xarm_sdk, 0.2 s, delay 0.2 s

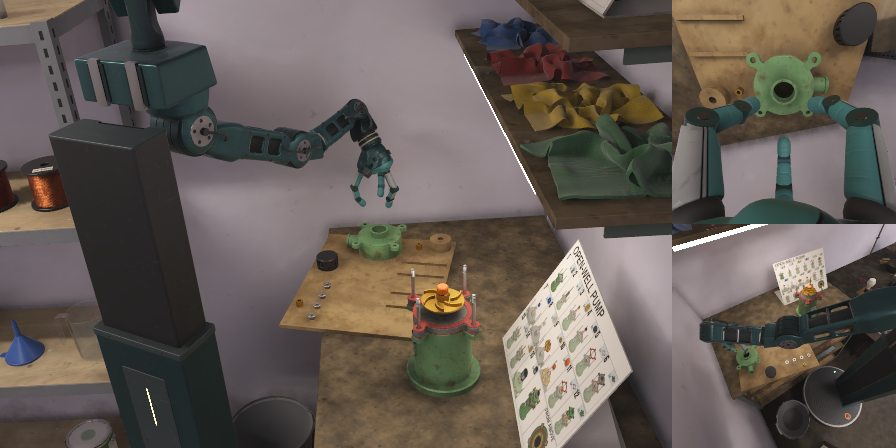R 623 -145 175, 0 0 -100, 29 96 0, 64, tips 0 -40 152, 35 20 152, -35 20 152. Base. Camera -928 -946 1041, 75 46 -47, 48 -87 -8
arm.set_servo_cartesian([622.8, -145.2, 175.1, 179.9, 0.0, 163.1])
arm.set_gripper_position(368)
arm.move_thumb(0.0, -40.4, 152.4)
arm.move_index(35.0, 20.2, 152.4)
arm.move_middle(-34.8, 20.1, 152.3)
base.move(0.0, 0.0, 0.0)

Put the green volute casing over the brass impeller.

arm.set_servo_cartesian([622.8, -145.2, 135.6, 179.9, 0.0, 163.1])
arm.set_gripper_position(371)
arm.move_index(35.6, 20.0, 152.4)
arm.move_middle(-35.3, 19.8, 152.3)
